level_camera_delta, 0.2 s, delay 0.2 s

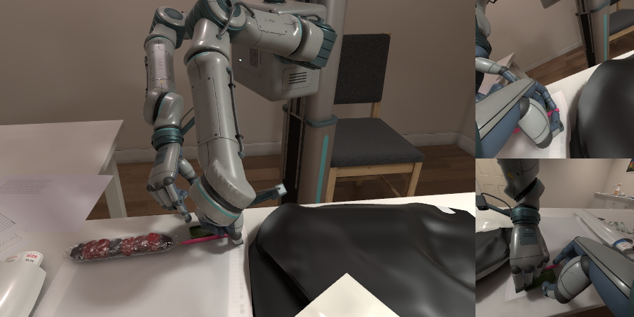R -89 410 536, 51 83 -24, -38 -4 -92, 21, tips 15 20 122, 15 75 123, 6 36 87, -9 32 78, -18 33 70. L -10 466 515, 18 98 5, 34 -1 -94, 0, tips 18 -37 104, 20 -54 103, 6 -35 84, -8 -31 76, -18 -31 68. Camera 462, 0 49 87, 100 0 0

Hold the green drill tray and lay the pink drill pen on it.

R500500500500500500501t500499500i500500500m500500500r500500500l500500501 L502496500500500501500t500494497i500505497m500503494r500501494l502501493
